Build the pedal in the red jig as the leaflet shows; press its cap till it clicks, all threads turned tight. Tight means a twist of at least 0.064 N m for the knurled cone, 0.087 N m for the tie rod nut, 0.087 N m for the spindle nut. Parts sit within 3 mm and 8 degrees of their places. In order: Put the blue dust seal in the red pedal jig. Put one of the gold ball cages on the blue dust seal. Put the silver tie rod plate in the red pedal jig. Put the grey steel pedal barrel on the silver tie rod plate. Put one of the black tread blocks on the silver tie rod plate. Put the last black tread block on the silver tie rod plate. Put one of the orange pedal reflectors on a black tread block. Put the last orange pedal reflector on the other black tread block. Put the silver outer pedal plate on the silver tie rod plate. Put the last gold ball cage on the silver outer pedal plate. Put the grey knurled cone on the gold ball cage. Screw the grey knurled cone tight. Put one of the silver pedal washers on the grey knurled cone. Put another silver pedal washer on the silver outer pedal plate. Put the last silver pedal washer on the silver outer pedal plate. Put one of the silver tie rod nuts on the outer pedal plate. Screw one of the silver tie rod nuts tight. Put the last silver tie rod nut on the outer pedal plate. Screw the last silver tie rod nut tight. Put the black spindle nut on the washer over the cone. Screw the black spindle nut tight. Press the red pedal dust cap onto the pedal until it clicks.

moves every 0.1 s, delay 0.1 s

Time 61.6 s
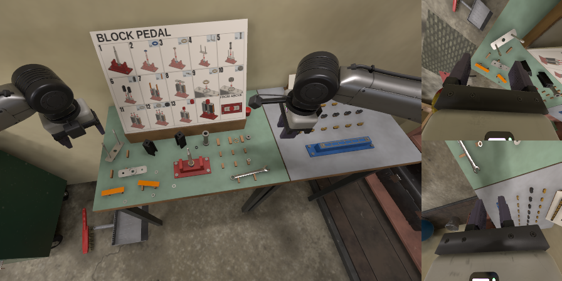C561 R552610318502600500507500600026e622564281 L411616318485599501576512564075e369563250 E492560

R531490511504541512500 L508514520496454501500e524508528
R525491509505534509500 L506514516496463500500e519510521
R518493507504524506500 L504514510498477500500e512509513
R510497504502514504500 L502512504499489500500e505506505
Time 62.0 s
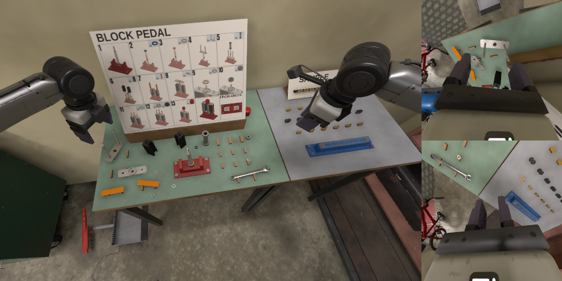C561 R564606322488599509558500582026e633565269 L414622326487598485528518594075e379566261 E492560

R504499502501506502500
hold
hold
hold
hold
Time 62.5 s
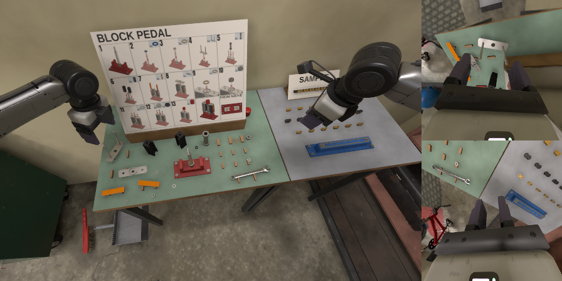C561 R565606323486598511565500576026e635566267 L414625327488598484522518596075e380568263 E492560

L498506500
L497512500501500501500
L497515500
L499514500
L499514500
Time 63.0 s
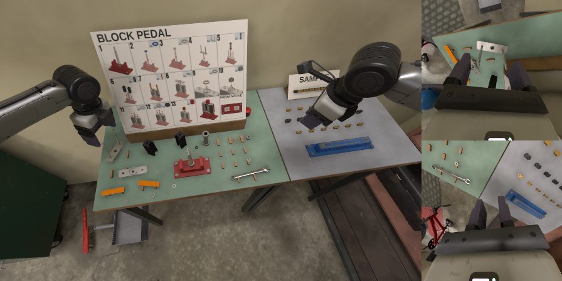C561 R565606323487598511564500576026e635566267 L413629327487598485522517596075e380570263 E492560

L500514500
L500513500
L500511500
L500507500
